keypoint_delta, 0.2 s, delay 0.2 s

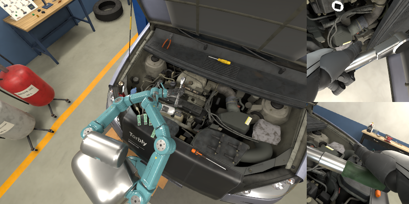R 83 931 421, 40 89 20, 82 -25 -51, 0, tips 64 96 80, 23 86 105, 5 86 112. L 171 843 561, 78 -62 9, -62 -76 18, 0, tips 65 -96 79, 22 -42 61, 5 -42 54. Base. Camera 2006, -6 88 48, 100 7 0

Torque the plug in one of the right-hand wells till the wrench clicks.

R499501500500499499501499499t500500500i500495500m500499499 L500496499500501501500501501t500500501i500499496m500497498 B500500500
